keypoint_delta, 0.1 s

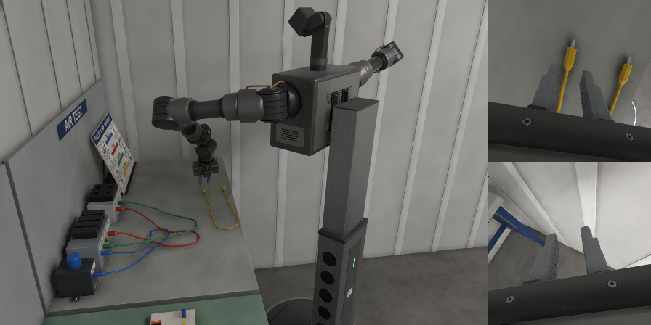R 348 542 2046, -55 64 53, 69 0 72, 28. L -184 743 1583, -12 92 37, 95 0 30, 28. Base. Camera 1710, 0 38 93, 100 0 0

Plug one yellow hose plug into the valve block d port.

R500500500 L497513506501500499501500500 B500500500
